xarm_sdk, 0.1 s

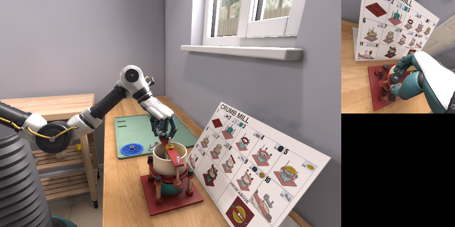R 567 -492 187, -1 0 -100, 52 -86 0, 31, tips 14 23 124, 24 70 126, 6 69 125, -10 41 59, -22 40 53. Base. Camera 229 -965 490, 58 73 -36, 79 -62 1
arm.set_servo_cartesian([567.3, -492.3, 187.1, -180.0, 0.4, 31.0])
arm.set_gripper_position(277)
arm.move_thumb(14.5, 23.4, 124.4)
arm.move_index(24.1, 70.4, 125.8)
arm.move_middle(6.2, 69.2, 124.6)
arm.move_ring(-10.2, 41.3, 59.1)
arm.move_little(-21.8, 40.2, 53.3)
base.move(0.0, 0.0, 0.0)

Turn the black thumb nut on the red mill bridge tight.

arm.set_servo_cartesian([567.7, -492.0, 187.7, -180.0, 0.1, 56.3])
arm.set_gripper_position(285)
arm.move_thumb(14.6, 23.7, 124.2)
arm.move_index(24.1, 70.4, 124.9)
arm.move_middle(6.1, 69.4, 124.6)
arm.move_ring(-10.3, 40.5, 61.2)
arm.move_little(-21.2, 39.9, 55.3)
